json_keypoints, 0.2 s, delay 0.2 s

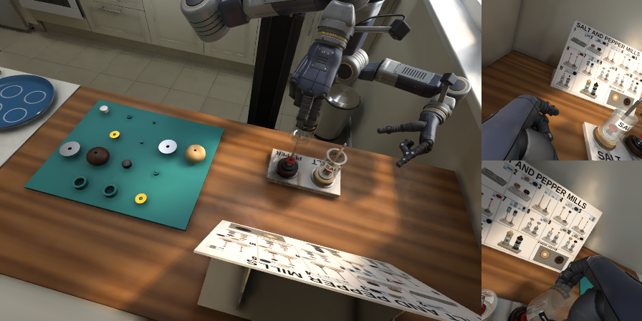R 505 129 1089, 0 6 -100, 96 -26 -1, 45, tips 15 17 124, 24 76 125, 7 77 125, -10 42 56, -22 42 51. L 403 390 951, 30 -81 -50, -94 -34 0, 72, tips 15 12 123, 15 -106 124, 6 -44 74, -10 -40 66, -22 -39 59. Base. Camera 928 48 1463, -57 -8 -82, -24 97 7
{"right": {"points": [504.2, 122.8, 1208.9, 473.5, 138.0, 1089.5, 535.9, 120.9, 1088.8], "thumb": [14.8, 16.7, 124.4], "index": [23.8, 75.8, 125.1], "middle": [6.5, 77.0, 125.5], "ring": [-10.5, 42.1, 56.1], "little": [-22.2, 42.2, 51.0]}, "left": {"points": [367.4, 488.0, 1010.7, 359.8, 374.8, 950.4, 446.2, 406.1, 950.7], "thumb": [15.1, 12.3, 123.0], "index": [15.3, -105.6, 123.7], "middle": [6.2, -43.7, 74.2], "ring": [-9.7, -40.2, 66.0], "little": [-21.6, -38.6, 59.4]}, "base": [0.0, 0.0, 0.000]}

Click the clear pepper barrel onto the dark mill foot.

{"right": {"points": [504.4, 123.2, 1150.2, 480.9, 136.5, 1030.7, 528.9, 123.3, 1030.1], "thumb": [16.1, 37.7, 120.4], "index": [22.7, 66.7, 123.5], "middle": [6.4, 66.3, 122.9], "ring": [-10.7, 42.3, 56.1], "little": [-21.8, 42.2, 50.8]}, "left": {"points": [367.3, 488.3, 1010.7, 359.7, 375.2, 950.2, 446.0, 406.5, 950.6], "thumb": [15.1, 12.0, 123.1], "index": [15.4, -105.7, 124.1], "middle": [6.0, -43.3, 74.7], "ring": [-9.8, -40.2, 65.9], "little": [-21.4, -38.6, 60.0]}}
